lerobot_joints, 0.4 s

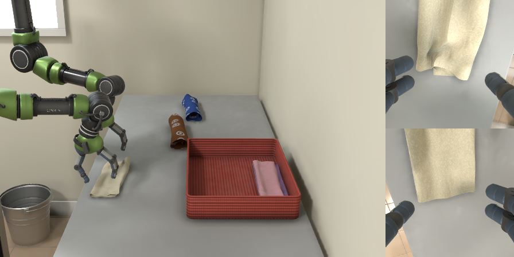R joints -19 -6 90 9 -108 21, 380 -114 872, 24 -1 -97, 97 -2 24, 75, tips 0 -47 146, 12 45 146, -12 45 146. L joints -21 -6 89 9 -109 21, 380 100 873, 24 0 -97, -97 1 -24, 75, tips 0 47 145, 12 -45 146, -12 -45 146. Torso joints 815. Base. Camera 687 -1497 1587, -1 93 -37, 100 1 0
{"right_j1.pos": -19.0, "right_j2.pos": -6.3, "right_j3.pos": 90.1, "right_j4.pos": 8.8, "right_j5.pos": -108.4, "right_j6.pos": 21.1, "right_grip.pos": 60, "right_thumb_x.pos": 0.0, "right_thumb_y.pos": -46.9, "right_thumb_z.pos": 145.6, "right_index_x.pos": 11.5, "right_index_y.pos": 45.4, "right_index_z.pos": 146.5, "right_middle_x.pos": -11.5, "right_middle_y.pos": 45.4, "right_middle_z.pos": 146.4, "left_j1.pos": -21.1, "left_j2.pos": -5.5, "left_j3.pos": 89.4, "left_j4.pos": 9.3, "left_j5.pos": -108.6, "left_j6.pos": 21.3, "left_grip.pos": 60, "left_thumb_x.pos": 0.0, "left_thumb_y.pos": 46.8, "left_thumb_z.pos": 145.4, "left_index_x.pos": 11.5, "left_index_y.pos": -45.4, "left_index_z.pos": 146.2, "left_middle_x.pos": -11.5, "left_middle_y.pos": -45.3, "left_middle_z.pos": 146.3, "t1.pos": 815.4, "forward.pos": 0.0, "left.pos": 0.0, "turn_left.pos": 0.0}

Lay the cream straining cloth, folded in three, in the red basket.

{"right_j1.pos": -19.3, "right_j2.pos": -7.0, "right_j3.pos": 90.9, "right_j4.pos": 8.9, "right_j5.pos": -108.2, "right_j6.pos": 21.5, "right_grip.pos": 62, "right_thumb_x.pos": 0.0, "right_thumb_y.pos": -47.6, "right_thumb_z.pos": 145.5, "right_index_x.pos": 11.5, "right_index_y.pos": 46.6, "right_index_z.pos": 146.5, "right_middle_x.pos": -11.5, "right_middle_y.pos": 46.6, "right_middle_z.pos": 146.4, "left_j1.pos": -21.4, "left_j2.pos": -6.4, "left_j3.pos": 90.2, "left_j4.pos": 9.2, "left_j5.pos": -107.8, "left_j6.pos": 21.5, "left_grip.pos": 62, "left_thumb_x.pos": 0.0, "left_thumb_y.pos": 47.9, "left_thumb_z.pos": 145.3, "left_index_x.pos": 11.5, "left_index_y.pos": -46.6, "left_index_z.pos": 146.2, "left_middle_x.pos": -11.5, "left_middle_y.pos": -46.5, "left_middle_z.pos": 146.3, "t1.pos": 815.3, "forward.pos": -0.1, "left.pos": 0.0, "turn_left.pos": 0.0}
